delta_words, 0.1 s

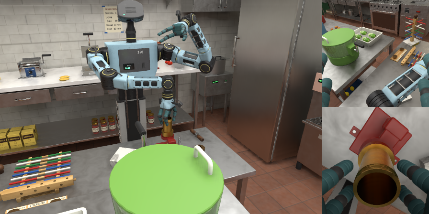R 30 558 1142, 0 100 0, -56 0 -83, 52, tips 19 -34 131, 19 34 131, -19 34 131, -19 -35 131. L 53 113 1194, -48 30 -82, -84 10 53, 112, tips 19 66 131, 19 -66 131, -19 -66 131, -19 66 131. Base. Camera 733, -1 38 92, 100 1 0

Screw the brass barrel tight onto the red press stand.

R up 1 ccw 40 open 1t500500500i500500500m500500500r500500500 L right 0 B500500500
